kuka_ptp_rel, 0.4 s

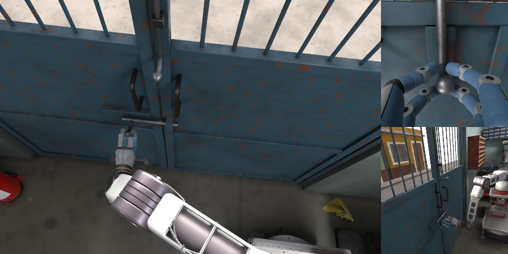R joints 25 82 80 -117 75 -17, 822 -497 751, 9 -99 -10, -2 10 -99, 9, tips 19 -15 145, 18 10 144, -18 11 145, -18 -12 145. Torso joints 423. Camera 572 -89 1725, 1 -43 -90, -99 -11 4

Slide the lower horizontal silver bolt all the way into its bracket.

PTP_REL {A1 -1.24, A2 -0.20, A3 0.51, A4 1.15, A5 0.48, A6 0.11}
GRIP(30.5)
SET_thumb({thumb_x 0.0, thumb_y 1.5, thumb_z 0.4})
SET_index({index_x 0.0, index_y -4.2, index_z 0.3})
SET_middle({middle_x 0.0, middle_y -3.1, middle_z 0.5})
SET_ring({ring_x 0.0, ring_y 3.7, ring_z 0.5})
